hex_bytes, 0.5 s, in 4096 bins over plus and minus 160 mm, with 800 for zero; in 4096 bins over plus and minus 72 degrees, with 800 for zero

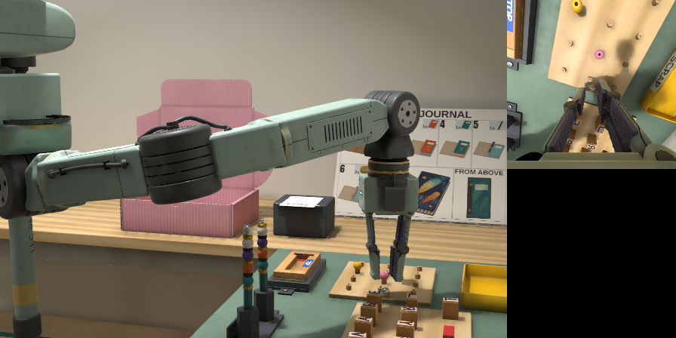R 210 314 1084, 0 100 0, 100 0 4, 21. Camera 369, 0 14 99, 100 0 0

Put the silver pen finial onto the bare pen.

7FD80F8517FE8007EFD38
